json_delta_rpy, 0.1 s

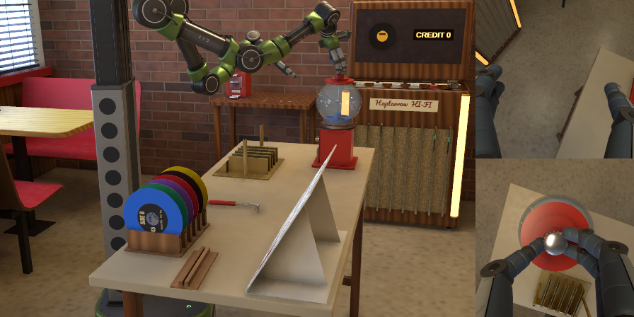R 759 64 388, 33 4 -94, 15 -99 1, 18, tips 0 -18 145, 12 18 147, -12 16 146. L 599 503 312, 74 10 -67, 14 -99 0, 126, tips 0 74 145, 12 -72 147, -12 -72 147. Base. Camera 419 -2177 690, -3 96 -28, 100 2 -2

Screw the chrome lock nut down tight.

{"right": {"position": {"x": 0.8, "y": 0.4, "z": -0.1}, "rotation": {"roll": 0.1, "pitch": 0.0, "yaw": -11.2}, "grip": 0.03}}
